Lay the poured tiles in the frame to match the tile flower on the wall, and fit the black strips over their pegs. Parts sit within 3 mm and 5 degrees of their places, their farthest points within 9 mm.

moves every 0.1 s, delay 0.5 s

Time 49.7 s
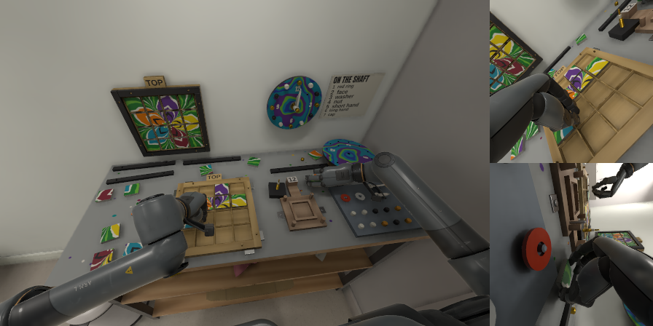C544 R570632363477571566403491475040t517519624i527579625m506572624r487541560e612595252 L473622314500600500497500400000t517460624i524448625m506449624r487460567e397602250

Rt501508499m500499500 Lr500499498
Rt502510499i499492500r500499500 L500500501
Rt501509499i499494500r500500499 Li500502499r500499500
Rt500503500i500497500m500501500 L498498501500501500500t500503500i500495501m500493501r500500501
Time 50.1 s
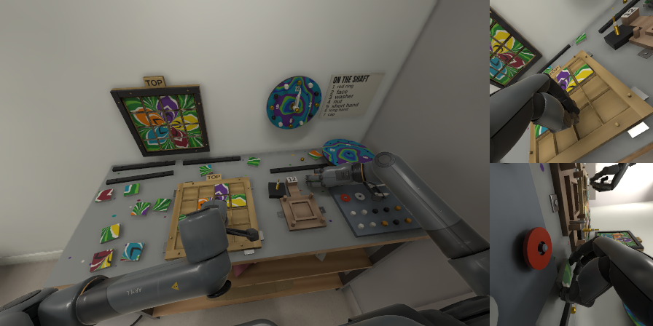C544 R570633363476571566403491475038t517520623i527580625m506570623r486543557e612595252 L483624310500600501511501401000t517460623i524449625m506450624r487460564e406606255

Rt500499500i500500499r500501500 L494495503500503500500t500518501i502483502m500483501r500501504
Rt500498500i500501500m500503500 L482495507500507499500t500530501i503470501m500471502r500501505
Rt500498500i500502500m500503500r500500501 L468497510499511499500t500527500i502476500m500472500r500501505
R500500500500500500500t500497500i500502500m500504500 L457499513499515500500t500517499i502483498m500481499
Rt500494500i501505500m500507500r500499501 L451500516500518500500i501492499
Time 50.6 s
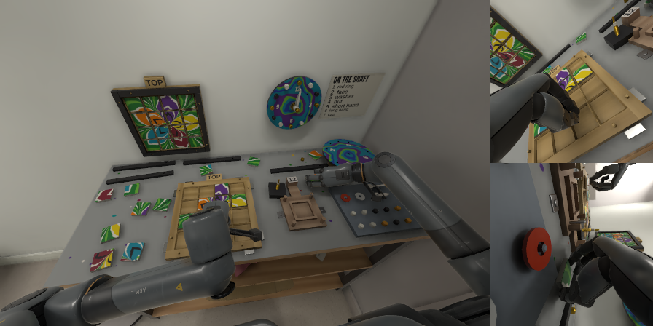C544 R570632363476571566403491475039t517520623i527580625m506570624r487542558e612595252 L484624310499600501512501401000t517460623i524449625m506450624r487459561e407606256

R499496501499500499500t500492500i501509500m500510501r500498504 L449500517500519500500
R499492501496499498500i501509500r500499505 L448499516500519499500i500498500m500499500e464458467
R499491501491498497500i500503500r500499506 L448500516500519499500
R499493502487497495500i500497500m500502500r500499505 L447500517500519500500
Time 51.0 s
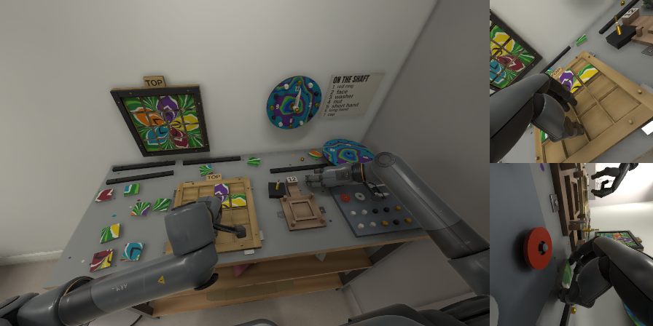C544 R570633363476571566404491475043t517517624i527581625m506573624r486543558e612595252 L474622314500600500499500400049t517487624i526421626m506421626r487460566e394600248

R499494503484497493500i499495500 L448500517500519500500
R500494504482496492500 L448500517500519499500
R500494504482496492500i500498500r500500501 L448501517499519500500
R500494503483497492500 L447501517499520500500
